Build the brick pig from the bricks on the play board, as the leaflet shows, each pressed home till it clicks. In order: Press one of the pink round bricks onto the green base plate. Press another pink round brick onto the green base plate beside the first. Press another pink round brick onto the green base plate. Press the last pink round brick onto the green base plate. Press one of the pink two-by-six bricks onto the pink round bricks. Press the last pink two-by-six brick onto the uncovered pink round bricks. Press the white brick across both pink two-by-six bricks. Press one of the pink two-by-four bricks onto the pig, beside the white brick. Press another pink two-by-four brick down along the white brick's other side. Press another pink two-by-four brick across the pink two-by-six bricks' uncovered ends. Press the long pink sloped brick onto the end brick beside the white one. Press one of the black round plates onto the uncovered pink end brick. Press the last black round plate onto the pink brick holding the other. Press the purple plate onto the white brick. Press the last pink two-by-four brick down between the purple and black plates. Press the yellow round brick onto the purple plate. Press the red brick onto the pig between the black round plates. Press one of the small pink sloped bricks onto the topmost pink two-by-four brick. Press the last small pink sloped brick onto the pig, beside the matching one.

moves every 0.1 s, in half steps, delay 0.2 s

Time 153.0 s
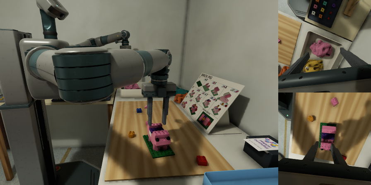C517 R516575395500600500599500514050e473510322 L470537607500600500442500581128e388491622

R393520582502536502500
R402550573502532502500
R424596557502524502500
R445626538502516502500e527552529
R469606521502510502500
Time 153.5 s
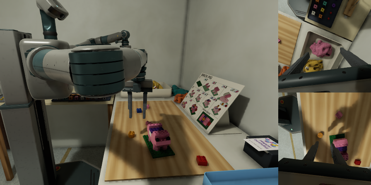C517 R496580411501600499599499490050e480512328 L470537607500600500442500581128e388491622

R484560509
hold
hold
hold
hold
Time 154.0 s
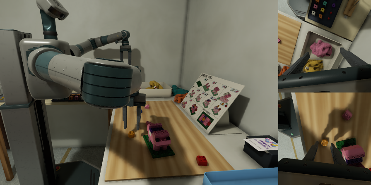C517 R492594414500600500599500485050e482518330 L470537607500600500442500581128e388491622

R498518498500498500500
R498536498
R498548498
R498546500
R498530500
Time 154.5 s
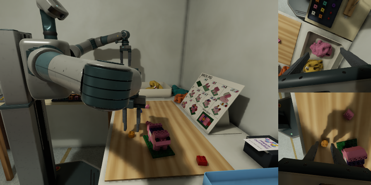C517 R492599414500600500599500486050e482520330 L470537607500600500442500581128e388491622

R498516500500500500468
hold
hold
hold
hold
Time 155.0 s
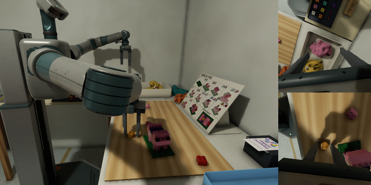C517 R492603414500600500599500486050e482522331 L470537607500600500442500581128e388491622

hold
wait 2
R498472498
R498444498
R498414498
R498398500
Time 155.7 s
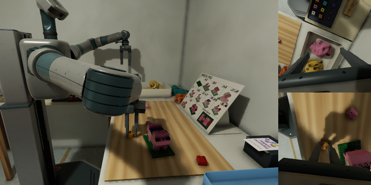C517 R492601414500600500599500486030e482521330 L470537607500600500442500581128e388491622

R498394500e502448500 Le504500500
R502400498e502448502 Le502500500
R512418494500496500500
R528440487500490500500
R551464476500480500500
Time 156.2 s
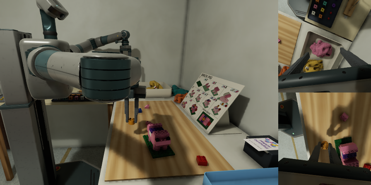C517 R493581414500600500599500486030e481511329 L470537607500600500442500581128e388491623

R573482466500472500500
R591496457500466500500
R599506453500464498500
R595512455500466498500
R583514459500470498500
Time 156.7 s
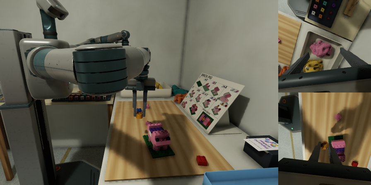C517 R506575408499600500600501503030e479510327 L470537607500600500442500581128e388491623

R563516470498476498500
R545514479498482498500
hold
R510504494500496498500
hold
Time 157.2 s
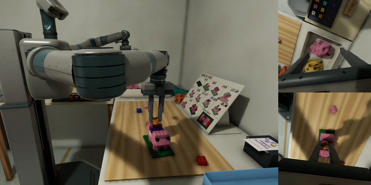C517 R521578402499600500598501522030e479512327 L470537607500600500442500581128e388491623

hold
hold
R500508496500498500500e500498500
R500520494500496500500e500500500
R498532494
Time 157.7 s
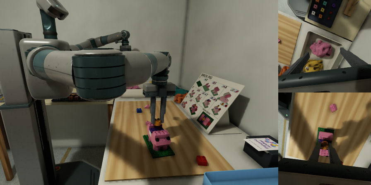C517 R521578401500600500597500523030e479512327 L470537607500600500442500581128e388491623

R496534496
R496526500
R500514502
R502504506
R502504506
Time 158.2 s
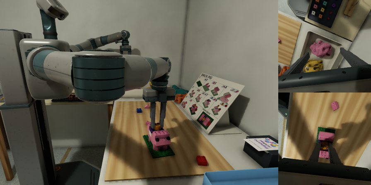C517 R521584400500600500597500525030e479513327 L470537607500600500442500581128e388491622

R498502506
R494496500
R496498498
R498500496
R500514496
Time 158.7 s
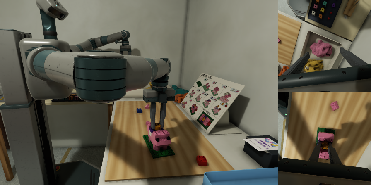C517 R522584401500600500597500525030e479514327 L470537607500600500442500581128e388491622

R500526498
R500528498
hold
R498512496
R498504496
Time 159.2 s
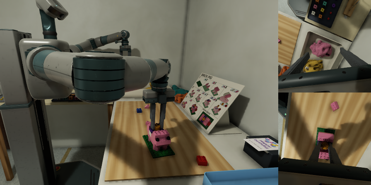C517 R522585401500600500597500525030e479514327 L469537608500600500442501581128e388491622

R498502496
hold
hold
hold
hold
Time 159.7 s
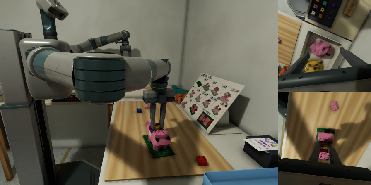C517 R522585401500600500597500525030e479514327 L470537607500600500442500581128e388491622

R498500498500500500510
R498498498
hold
R500492498
R498472498
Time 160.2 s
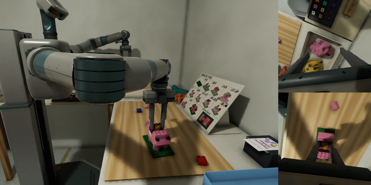C517 R522585401500600500597500525040e479514327 L470537607500600500442500581128e388491622

R502452498
R512442490500504500500
R529448477500508500510
R555460456500514500500
R576474437500520500500
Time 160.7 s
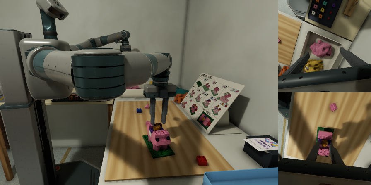C517 R523577399500600500597500523040e479512327 L470537607500600500442500581128e388491622

R594488423500524500500e504494504
R605502415500528500500e510498510
R611518412498528498500e515502516
R611534412498530498500e523512523
R603558419498526498500e525520527
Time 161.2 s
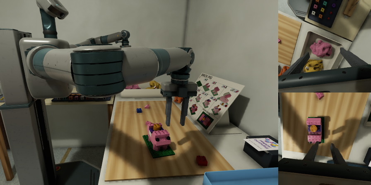C517 R543575385499600501600501506050e480511328 L470537607500600500442500581128e388490623

R592576427498524498500
R568588444498518498500
R547586458498512498500
R525560477
R512532490500504496500
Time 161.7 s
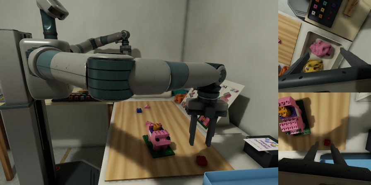C517 R560590371499600500600502490050e485516333 L470537607500600500442500581128e388491623

hold
hold
hold
hold
hold
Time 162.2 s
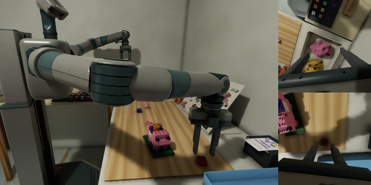C517 R562594370500600500599500489050e485518333 L470537607500600500442500581128e388491623

hold
hold
R498498502
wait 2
R498514500
R496530500
R496540500
R498540500
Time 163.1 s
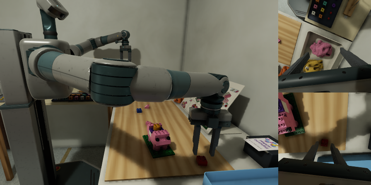C517 R562596370500600500599500489050e485519334 L470537607500600500442500581128e388491623

R498528500
R498514500500500500468
hold
hold
hold
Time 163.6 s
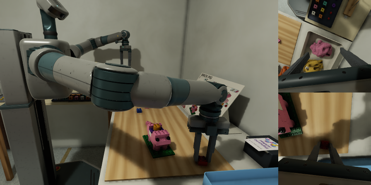C517 R562602370500600500599500489031e485521334 L470537607500600500442500581128e388491623

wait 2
R500448500
R496396500
R482348505500496500500
R460338511500490500500e485438482
R433364520500482500500e473448471
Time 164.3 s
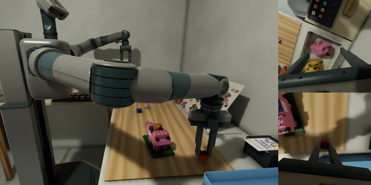C517 R561589370500600500599500489030e484516333 L470537607500600500442500581128e388491623

R407404529500474502500e461464461
R385450534500470502500
R375482538500466502500
R377508538500468502500
R389522536500470502500
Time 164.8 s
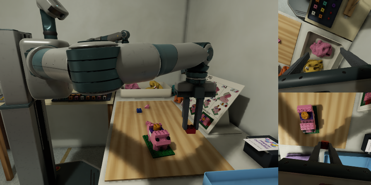C517 R543570376501600500600499506030e475509324 L470537607500600500442500581128e388491623

R415532529502478502500
R439532520502484504500
R464524511
hold
R492504502500498500500
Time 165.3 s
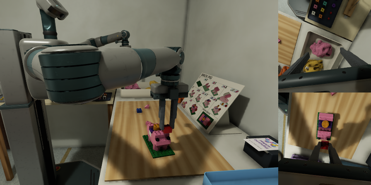C517 R527575381500600500598500522030e469511318 L470537607500600500442500581128e388491623

hold
hold
hold
R500516498500498500500
R502532498
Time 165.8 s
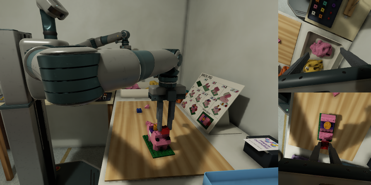C517 R526576382500600500597500523030e469512318 L470537607500600500442500581128e388491623

R500544498500496500500
R500542500
R498532500
R498518500
R500508502
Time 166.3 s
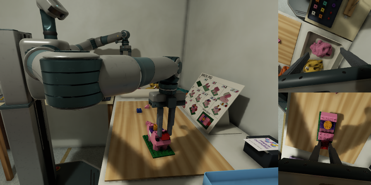C517 R526583382500600500597500524030e469514318 L470537607500600500442500581128e388491623

R502502502
R498500500
R494500498
R496500498
hold
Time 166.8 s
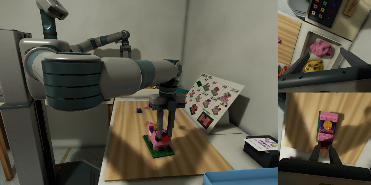C517 R526585382500600500597500525030e469514318 L470537607500600500442500581128e388491623

R500500500
hold
R498500504
R496500504
R496502502
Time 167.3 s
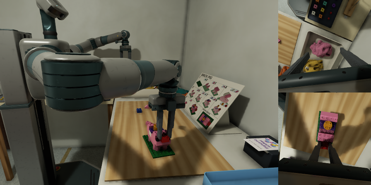C517 R526585382500600500597500524030e469515319 L470537607500600500442500581128e388491623

R498504500
R498510500
R498516500
hold
hold
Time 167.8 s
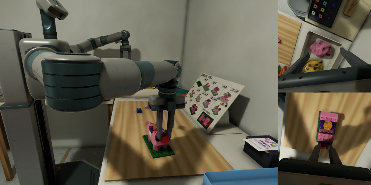C517 R526586382500600500597500524030e470515319 L470537607500600500442500581128e388491622

R498506500
R498502500
hold
hold
hold
R498498500500500500510
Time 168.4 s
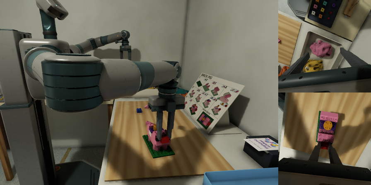C517 R526586382500600500597500524030e469515319 L470537607500600500442500581128e389491622

R498496500
hold
R498492498
R498476498e504488500
R498460502500502500500e502482504
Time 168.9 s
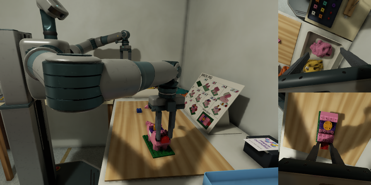C517 R526586382500600500597500525040e470515319 L470537607500600500442500581128e388491623

R497452520500510500500
R495456542500520500500
R492464576500534500500
R491474606500548500510
R488484634500560500500
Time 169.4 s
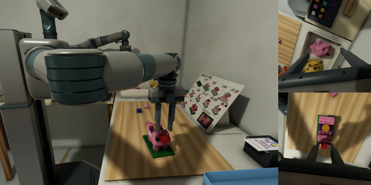C517 R526578388500600500599500515040e473512321 L470537607500600500442500581128e388491623

R487494649500568500500e587488591
R485502657500572500500
R485506659500572500500
R485512659502572500500
R485516659502572500500
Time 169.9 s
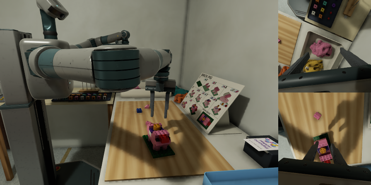C517 R524576418500600499595500469050e490510340 L470537607500600500442500581128e388491622

R485522659502574500500e570502634
R485524659502574498500e565506644
R487524659500572498500e557508648
R485526659502572498500e547514647
R487528659502572500500
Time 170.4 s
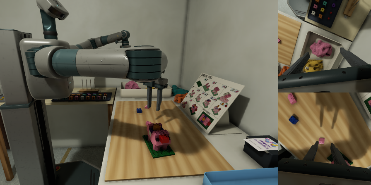C517 R521581451500600499567500425050e505511368 L470537607500600500442500581128e388491623

R485530657502574500500
R487528657502572498500
R487528655502572498500
R487528647502568498500
R486528633502562498500
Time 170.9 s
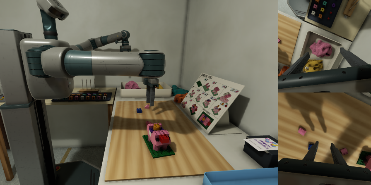C517 R519587484500600499521500402050e511514400 L470537608500600500442500581128e388491623

R490524608502550498500
R493522584502540498500
R496518558502528498500
R495516536500518500500
R497508518500510500500
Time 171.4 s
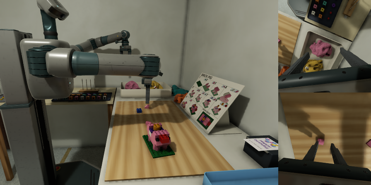C517 R517593507500600500485500401050e509518422 L470537608500600500442500581128e388491622

hold
hold
hold
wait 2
R500498496
hold
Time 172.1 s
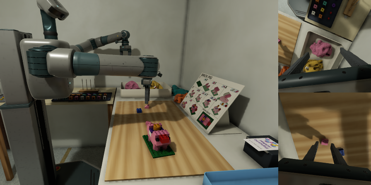C517 R517594510500600500481500402050e509519425 L470537608500600500442500581128e388491622

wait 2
R498516496
R498534496
R498548496
R498546498
R498532498
